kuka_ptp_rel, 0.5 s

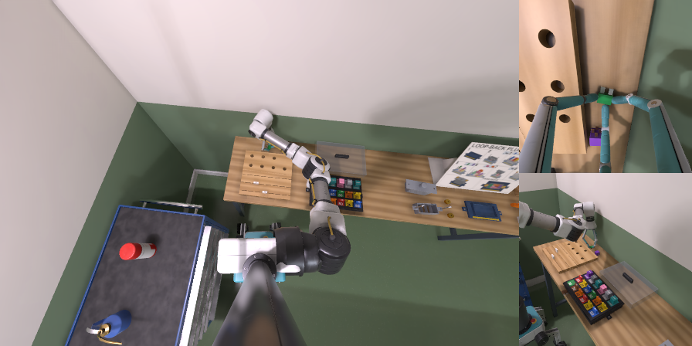R joints 59 13 -72 70 53 -97 89, 640 -83 7, -2 -17 -98, 80 -59 9, 20, tips 0 -23 198, 13 13 197, -7 4 194. Torso joints 468. Base. Camera 36 -6 1111, 36 0 -93, -1 -100 0

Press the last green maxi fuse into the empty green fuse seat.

PTP_REL {A1 0.36, A2 0.18, A3 0.34, A4 0.67, A5 0.26, A6 -0.78, A7 0.17}
GRIP(33.0)
SET_thumb({thumb_x 0.0, thumb_y 6.8, thumb_z -1.9})
SET_index({index_x -7.5, index_y -5.0, index_z -1.9})
SET_middle({middle_x 9.7, middle_y -5.3, middle_z -2.9})
